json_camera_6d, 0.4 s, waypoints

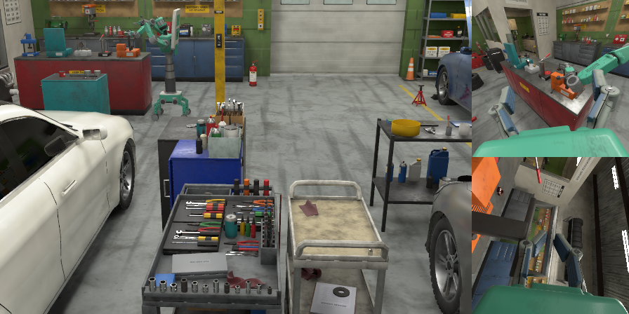R -1620 -1879 7915, -71 -29 64, -1 -91 -42, 15. L -1400 -1918 7454, -66 -18 73, 74 -37 57, 116. Base. Camera 1643, 0 -94 -33
{"right": {"position": [-1.620, -1.879, 7.915], "rotation": [-0.706, 0.305, -0.639, -0.007, -0.906, -0.424], "gripper": 0.015}, "left": {"position": [-1.400, -1.918, 7.454], "rotation": [-0.165, -0.912, -0.375, 0.737, -0.367, 0.568], "gripper": 0.116}, "base": [0.000, 0.000, 0.000]}

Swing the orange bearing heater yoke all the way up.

{"right": {"position": [-1.620, -1.879, 7.914], "rotation": [-0.707, 0.308, -0.637, -0.009, -0.904, -0.427], "gripper": 0.000}, "left": {"position": [-1.399, -1.918, 7.453], "rotation": [-0.164, -0.913, -0.375, 0.737, -0.365, 0.568], "gripper": 0.116}, "base": [0.000, 0.000, 0.000]}
